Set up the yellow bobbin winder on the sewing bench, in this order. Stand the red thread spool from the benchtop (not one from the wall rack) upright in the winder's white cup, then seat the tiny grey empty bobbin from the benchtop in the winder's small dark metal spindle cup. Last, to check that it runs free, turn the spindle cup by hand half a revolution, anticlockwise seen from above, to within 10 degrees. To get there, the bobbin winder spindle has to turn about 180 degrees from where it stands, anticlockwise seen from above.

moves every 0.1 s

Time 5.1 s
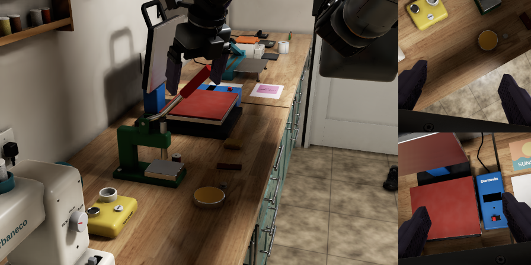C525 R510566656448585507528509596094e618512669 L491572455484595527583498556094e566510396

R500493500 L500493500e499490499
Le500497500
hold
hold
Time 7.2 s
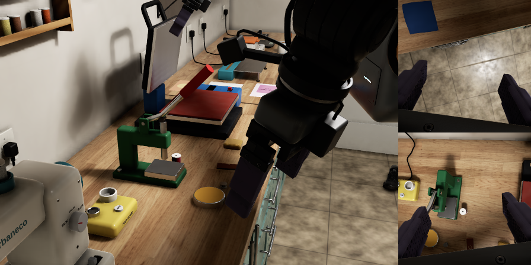C525 R475565550448585492500509600094e575510593 L514571352477595522563498577094e603507317

B494544524
B495536520
B496528515
B497518510
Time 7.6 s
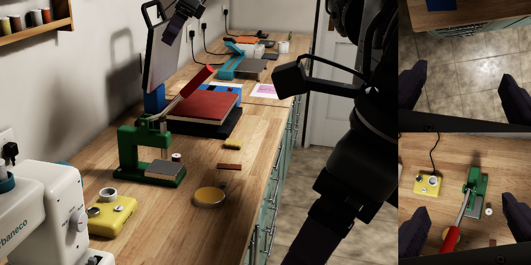C525 R472565526449585489493509599094e569510574 L523571330475595520558498581094e614507301

B499508505
hold
hold
hold
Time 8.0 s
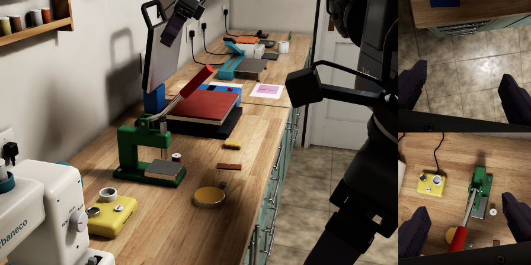C525 R472565523449585488493509599094e568510572 L524571328475595520558498582094e615507299

hold
hold
R499508502500499500500
R497517504500497500494
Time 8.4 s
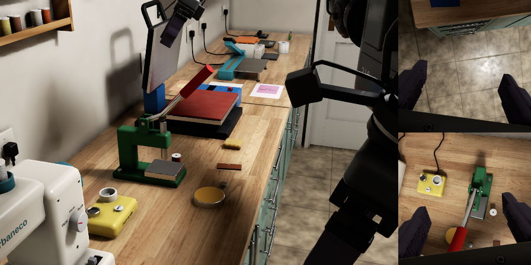C525 R471566523449585488492509599094e568511573 L524571328475595520558498582094e615507299

R496528507499494501500
R496538510499491502489
R497544511499489503500
R499546513499488503495
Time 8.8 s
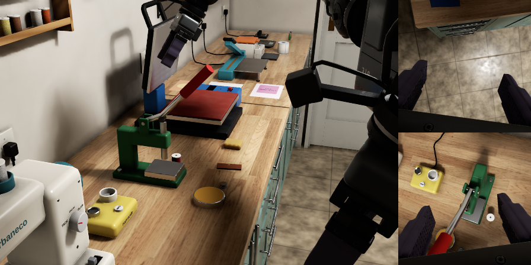C525 R470582527449584480479510597083e569526577 L524571328475595520558498582094e615507299

R502547513499487504500
R503546512499486505496e512584501
R506547510500486505500
R509547513500486505500
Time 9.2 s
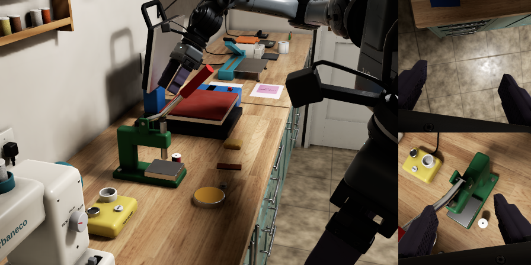C525 R471603533449580468459509591074e575559578 L524571328475595520558498582094e615507299

R510547511499486506500
R511547510499487506500
R511546509500487506500
R510545508500487507500
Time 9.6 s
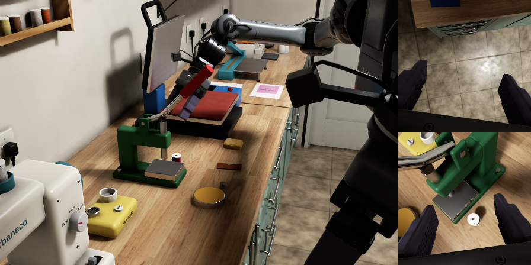C525 R476624537450575457440506580074e584575574 L524571328475595520558498582094e615507299

R508544505499488507500
R507541502499490507500
R502531498500493505500
R499520496500496503500
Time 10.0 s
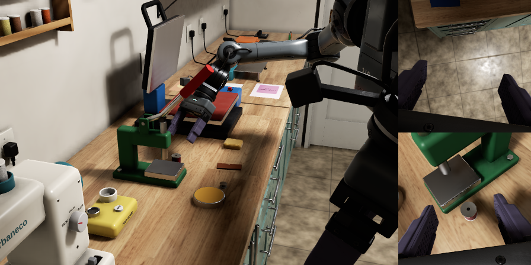C525 R479641538450569448428501570074e586581571 L524571328475595520558498582094e615507299

R497509498
hold
hold
hold
hold
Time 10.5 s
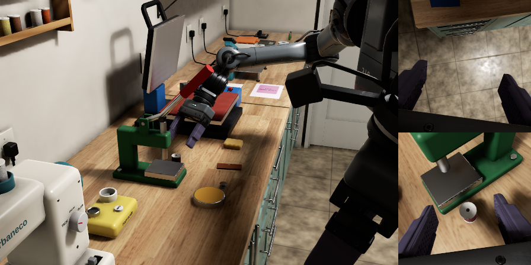C525 R478643537450569447427500569074e586582571 L524571328475595520558498582094e615507299

R499508500500500500476
R498516499
R497522497
R495525495
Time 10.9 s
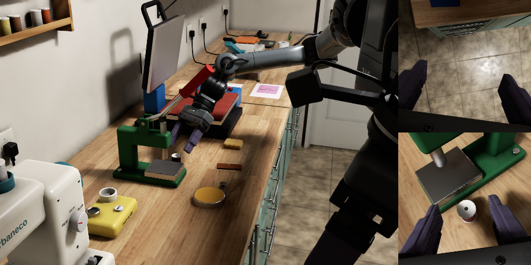C525 R477650537450569447427500569054e584584570 L524571328475595520558498582094e615507299

R494522494
R494516494
R496508496
hold
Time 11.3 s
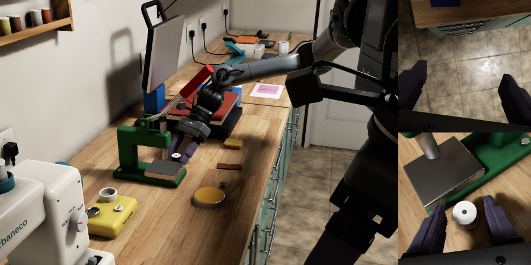C525 R475657534450569447427500569050e581588567 L524571328475595520558498582094e615507299

R500500500
R500500500500500500472
R500500500
hold
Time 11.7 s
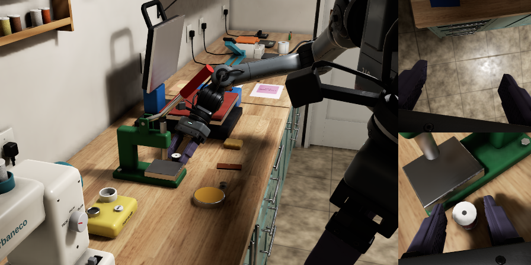C525 R475657534450569447427500569049e581588567 L524571328475595520558498582094e615507299

hold
hold
hold
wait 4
R500500501
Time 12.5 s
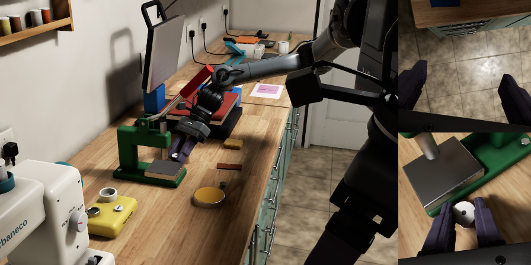C525 R475657534450569447427500569027e581588567 L524571328475595520558498582094e615507299

hold
hold
hold
R502492499e503499500
R507484497e510496502
